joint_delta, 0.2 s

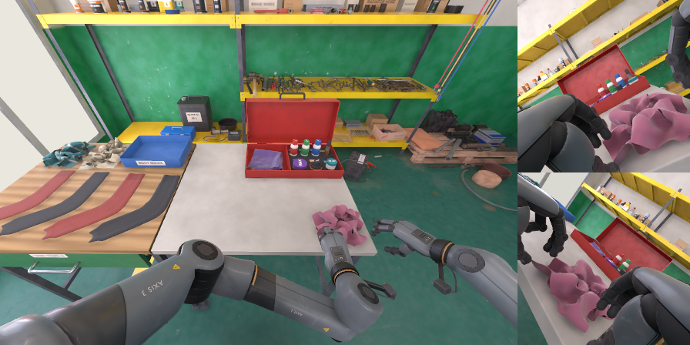R joints -33 59 12 119 92 -30 -41, 448 -396 885, 33 17 -93, 81 44 37, 40, tips 17 18 124, 26 75 125, 6 75 125, -13 41 66. L joints 55 -8 -102 75 -10 -95 124, 441 -233 871, 51 -9 -85, -86 -13 -50, 30, tips 17 -25 123, 26 -71 124, 6 -71 124, -13 -40 66. Torso joints 699. Base. Head 0 42. Camera 134 0 1461, 74 0 -67, 0 -100 0

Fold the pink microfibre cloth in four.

R500500500500500500500501t500500500i500500500m500500500r500500500 L495494497472502523506498t500503501i500500501m500499501r500500501 B500500500 E499500
